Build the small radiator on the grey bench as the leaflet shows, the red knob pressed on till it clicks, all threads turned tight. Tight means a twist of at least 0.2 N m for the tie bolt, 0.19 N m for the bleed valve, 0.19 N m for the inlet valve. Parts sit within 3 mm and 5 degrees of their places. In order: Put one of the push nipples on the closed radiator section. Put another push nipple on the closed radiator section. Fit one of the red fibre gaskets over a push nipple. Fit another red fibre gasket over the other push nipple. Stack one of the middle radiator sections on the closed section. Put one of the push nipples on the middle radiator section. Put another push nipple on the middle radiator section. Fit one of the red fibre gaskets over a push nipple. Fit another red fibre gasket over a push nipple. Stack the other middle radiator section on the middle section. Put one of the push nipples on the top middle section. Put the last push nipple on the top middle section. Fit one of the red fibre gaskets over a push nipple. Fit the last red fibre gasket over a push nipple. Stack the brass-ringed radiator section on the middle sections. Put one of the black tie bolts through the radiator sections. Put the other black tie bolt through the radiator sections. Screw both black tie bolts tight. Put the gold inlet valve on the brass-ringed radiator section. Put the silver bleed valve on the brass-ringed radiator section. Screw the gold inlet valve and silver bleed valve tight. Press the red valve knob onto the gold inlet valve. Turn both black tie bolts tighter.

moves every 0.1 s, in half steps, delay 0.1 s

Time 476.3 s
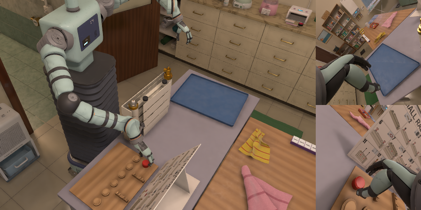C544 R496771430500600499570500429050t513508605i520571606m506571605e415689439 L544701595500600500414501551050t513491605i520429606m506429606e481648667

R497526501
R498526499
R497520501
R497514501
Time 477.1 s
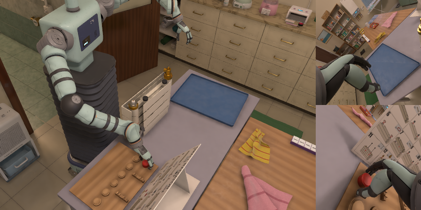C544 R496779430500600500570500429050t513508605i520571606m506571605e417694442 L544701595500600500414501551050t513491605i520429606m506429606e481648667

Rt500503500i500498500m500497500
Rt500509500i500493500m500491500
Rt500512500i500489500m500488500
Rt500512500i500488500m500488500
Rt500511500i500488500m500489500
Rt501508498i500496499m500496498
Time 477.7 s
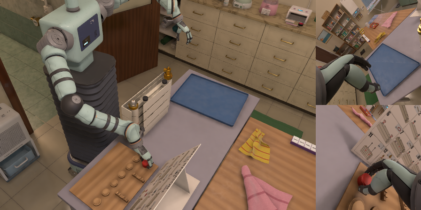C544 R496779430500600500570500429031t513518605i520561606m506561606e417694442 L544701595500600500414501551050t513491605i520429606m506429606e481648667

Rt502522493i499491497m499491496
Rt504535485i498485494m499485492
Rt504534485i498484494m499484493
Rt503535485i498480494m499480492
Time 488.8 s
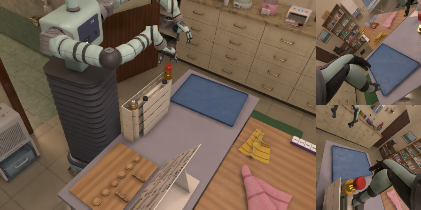C544 R522702538500600500599500516059t513490603i513586605m505537563e456656472 L544702595500600500414501551050t513491605i520429606m506429606e481648667

hold
R493500485513508498500t500508501i500497500
R489502471527516497500t500513501i500492500
R488502464529518496500t500516501i500489500
R488504464529518496500t500513500
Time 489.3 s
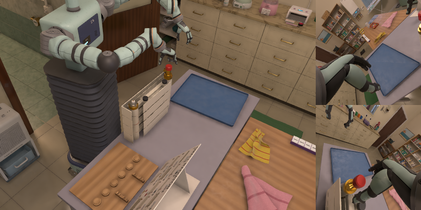C544 R521702535501600509599498510051t513496604i513582606m505537563e453658467 L544702595500600499414501551050t513491605i520429606m506429606e481648667

R489506466529518498500t500513500i500492499
R489506471529518498500t500507500i500489500
R490510475529518498500t500506500i500495500
R492512476529518496500i500495500
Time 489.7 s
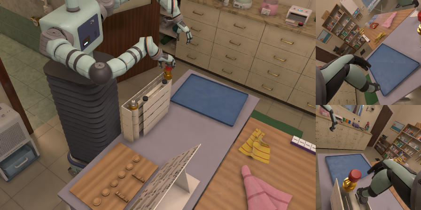C544 R519704529507595531600495495030t513511604i513570605m505537563e446665457 L544701595500600500414501551050t513491605i520429606m506429606e481648667

R491514478529518496500i500497500
R490516481529518498500t500499500i500499500
R492516482529518498500t501508499i501491499m500500499
R493518485529518496500t500501500i500498500m501500500
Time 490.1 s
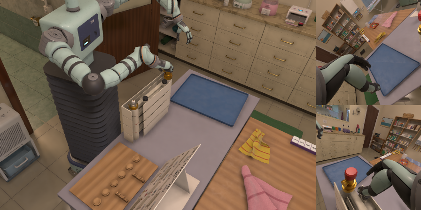C544 R518707525515586550598495480025t513513604i513565605m505537563e439674451 L544702595500600500414501551050t513491605i520429606m506429606e481648667

R494520487529518496500t501511498i501489498m500500499
R491522488529518496500t499499500i499503500m500500501e469548493
R492526487522514497500
R493528485513508498500
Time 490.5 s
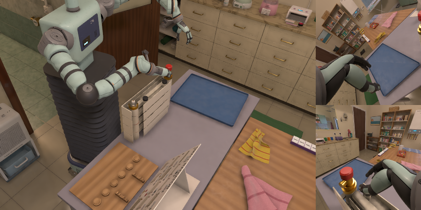C544 R517711522525572565594498465014t513520603i514557604m505537562e432685448 L544702595500600500414501551050t513491605i520429606m506429606e481648667

R495518492507504498500t500497501
R497504497
Rm500500499
hold
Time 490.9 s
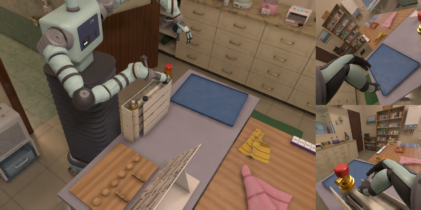C544 R517715521528567568592500462022t513515605i513563605m505537563e429690448 L544702595500600500414501551050t513491605i520429606m506429606e481648667

hold
R498506499
R498516499 L496496499
R496518499
R496516499
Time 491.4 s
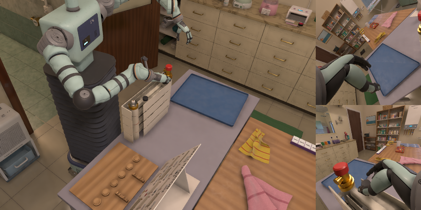C544 R517718521528567568592500462022t513515605i513563605m505537562e428691449 L544702595500600500414501551050t513491605i520429606m506429606e481648667

R498510499
R498504499
hold
hold
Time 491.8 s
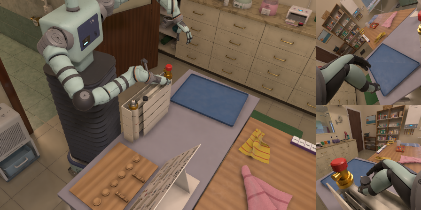C544 R517721520528567568592500462022t513515605i513563605m505537562e428693449 L544701595500600500414501551050t513491605i520429606m506429606e481648667

R496498499
hold
Rt500502500i500498501
Rt501508499i501494500
R496496501t500503500i500498500
Rt500505500i500494500
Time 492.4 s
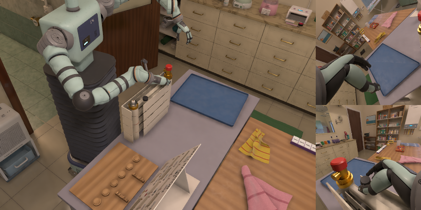C544 R517721520528567568592500462017t513519604i513560605m505536562e428693449 L544701595500600500414501551050t513491605i520429606m506429606e481648667

Rt500504500
Rt500504500i500495500
Rt500501500i500498500
Rt500511497i501488497m500500499
R498498499t501521493i503478492m500500497
Rt503528489i505472488
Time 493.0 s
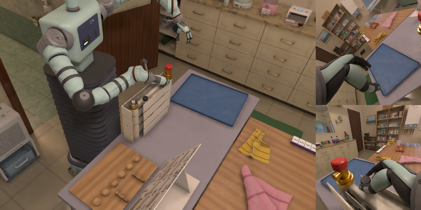C544 R517721521528567568592500462013t513522605i513557606m505536562e428693449 L544701595500600500414501551050t513491605i520429606m506429606e481648667

R496498499500504500500m500500497
R494498498500516500500t502527489i505473488m500500497
R494498500500530500500
R494498500500538500500m500500497
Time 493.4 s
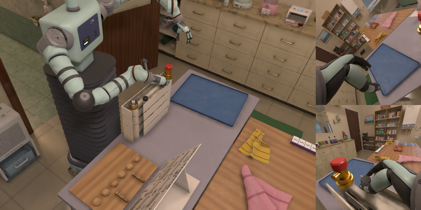C544 R517721521532567567590500457010t513523604i513556605m505537558e427696450 L544702595500600500414501551050t513491605i520429606m506429606e481648667

R494496500500538500500
R494496498501538498500e507538539
R494496498501536498500t505526490m500500498
R494496498500524500500
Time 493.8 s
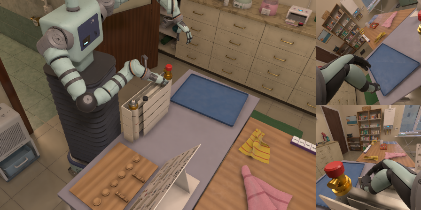C544 R517721521549567555574500433010t511524604i514556605m505537555e428705458 L544702595500600500414501551050t513491605i520429606m506429606e481648667

hold
R495496496499502497500m500501499
hold
hold
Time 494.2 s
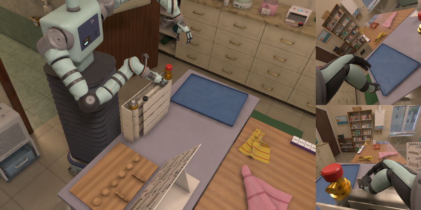C544 R517721521555567550567500426010t511524604i514556605m505537554e428708462 L544702595500600500414501551050t513491605i520429606m506429606e481648667

hold
R496496499500500500500
Rt507526490m500500499
hold
hold
R496496499
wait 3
Rt505519494i502480493
Rt501506499i500494499
Rt500499500i500501500
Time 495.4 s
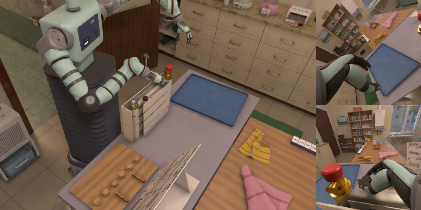C544 R517721521554567550568500426010t512524604i514556605m505537552e429708462 L544702595500600500414501551050t513491605i520429606m506429606e481648667

Rt500499500i500501500
Rt500498500i500501500
Rt500498500i500502500
Rt500495500i500504500m500500502
Rt501495500i500504499m500500505
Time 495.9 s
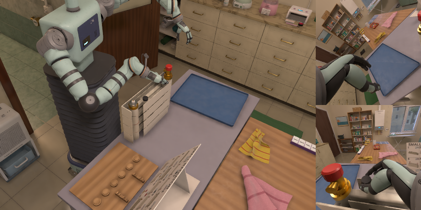C544 R517721521555567550567500426014t512521604i514559606m505537552e429708462 L544701595500600500414501551050t513491605i520429606m506429606e481648667

Rt501497500i499502499
Rm500500505
Rm500500505
hold
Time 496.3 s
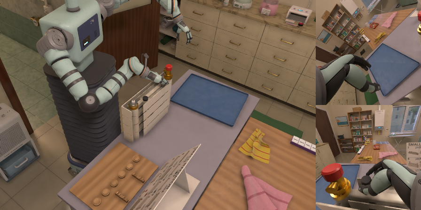C544 R517721521555567550567500426020t512517604i513562605m505537557e429708462 L544702595500600500414501551050t513491605i520429606m506429606e481648667

Rm500499503
hold
Rm500500501
Rm500500501
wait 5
R499498496500484500500
